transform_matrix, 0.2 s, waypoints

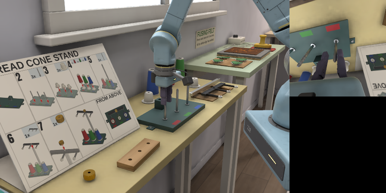R 441 -130 86, 0 1 -100, 54 84 0, 24. Camera 504 806 420, 0 -95 -32, -100 0 -1
matrix: -0.842 0.539 0.000 0.441 0.539 0.842 0.005 -0.130 0.003 0.004 -1.000 0.086; gripper: 0.024

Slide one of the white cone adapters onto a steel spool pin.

matrix: -0.843 0.538 -0.001 0.443 0.538 0.843 0.007 -0.131 0.005 0.005 -1.000 0.110; gripper: 0.030
